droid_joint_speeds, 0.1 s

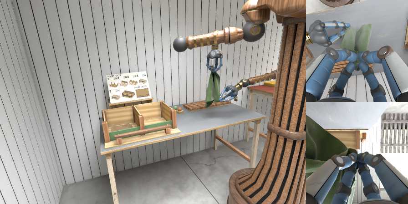R joints 54 50 -123 106 93 -22 -103, 471 133 204, 2 91 -42, -70 31 64, 1, tips 0 -11 182, 11 1 180, 3 10 184, -10 -3 184. L joints 54 84 -86 132 88 -96 21, 509 187 468, 0 -1 -100, -55 83 0, 8, tips 0 14 173, 12 0 172, -1 -14 173, -13 1 173. Torso joints 533. Base. Camera -776 1164 683, 91 -28 -30, -31 -95 -7

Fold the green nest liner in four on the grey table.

[0.00, 0.00, 0.00, 0.00, 0.00, 0.00, 0.00, 1.00, 0.000, 0.000, 0.000, 0.000, 0.000, 0.000, 0.000, 0.000, 0.000, 0.000, 0.000, 0.000, 0.00, 0.00, 0.00, 0.00, 0.00, 0.00, 0.00, 1.00, 0.000, 0.000, 0.000, 0.000, 0.000, 0.000, 0.000, 0.000, 0.000, 0.000, 0.000, 0.000, 0.000, 0.000, 0.000, 0.00]
